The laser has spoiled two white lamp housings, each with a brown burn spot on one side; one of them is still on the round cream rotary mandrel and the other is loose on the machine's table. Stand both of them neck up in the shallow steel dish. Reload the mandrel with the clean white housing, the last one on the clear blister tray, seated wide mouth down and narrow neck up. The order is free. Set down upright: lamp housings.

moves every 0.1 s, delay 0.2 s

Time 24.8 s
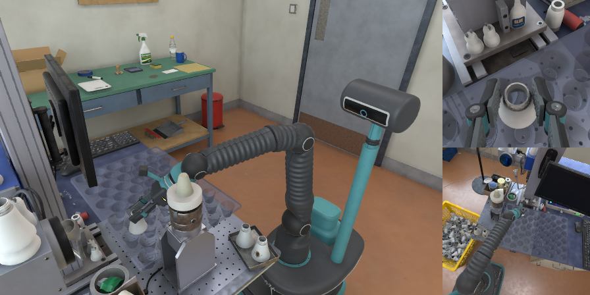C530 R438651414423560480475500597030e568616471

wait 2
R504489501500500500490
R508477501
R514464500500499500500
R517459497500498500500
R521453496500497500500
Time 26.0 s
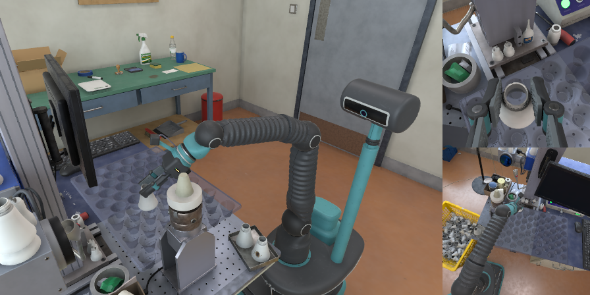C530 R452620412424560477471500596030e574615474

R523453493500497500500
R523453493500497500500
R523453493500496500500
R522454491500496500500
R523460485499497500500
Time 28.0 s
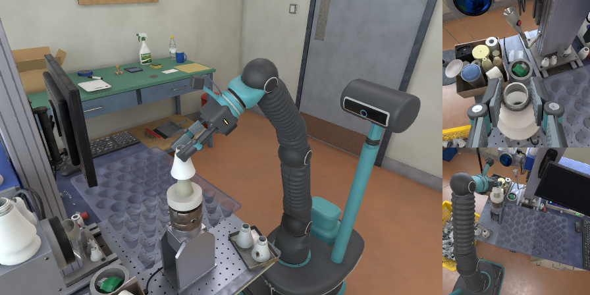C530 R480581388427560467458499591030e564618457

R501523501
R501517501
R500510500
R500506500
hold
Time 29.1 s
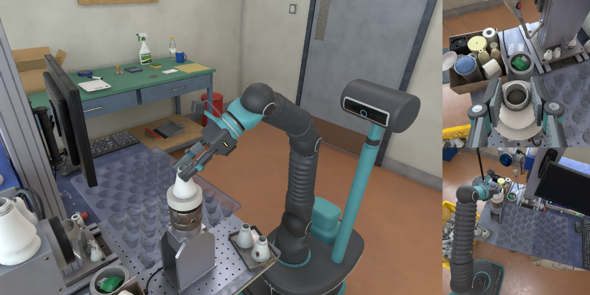C530 R480593388427560466458500591030e572615467

hold
hold
R502499500500500500516
R509493504
R518487508
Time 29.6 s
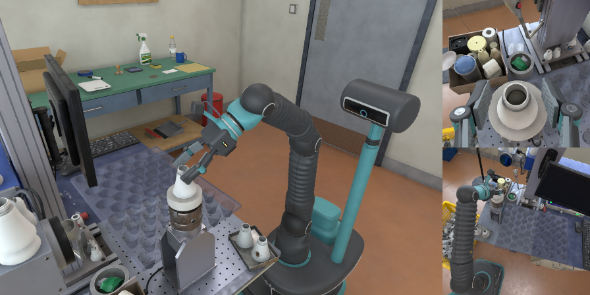C530 R480593388427560467458500591062e572615467

R529482513
R535482516
R539484518
R537490517
R531493514
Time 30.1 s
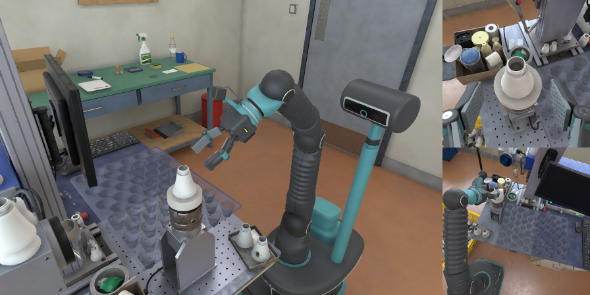C530 R495585395427560466458500591070e578615474

R522496511
R511499505
R504499502
hold
hold
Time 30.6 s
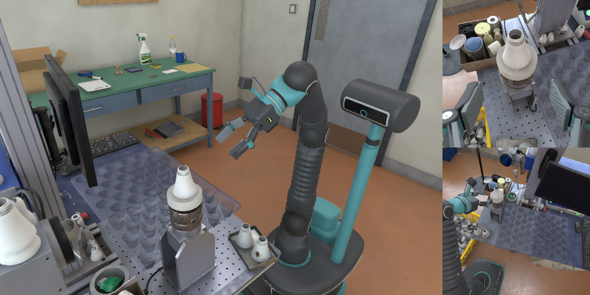C530 R505583399427560466458500591070e583614480

hold
hold
hold
hold
hold
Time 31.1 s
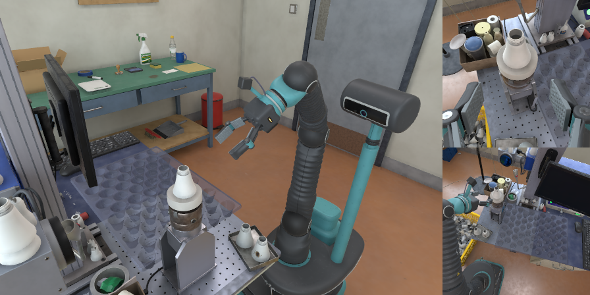C530 R505583399427560467458500591070e583614480

hold
hold
hold
hold
hold
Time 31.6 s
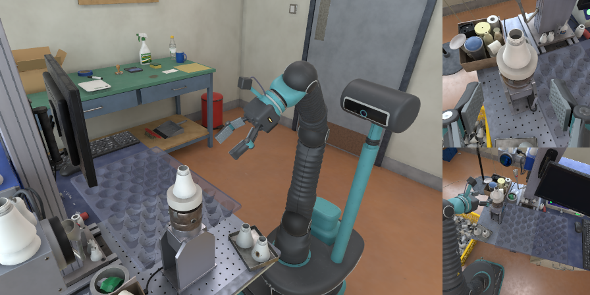C530 R505583399427560467458500591070e583614480

done
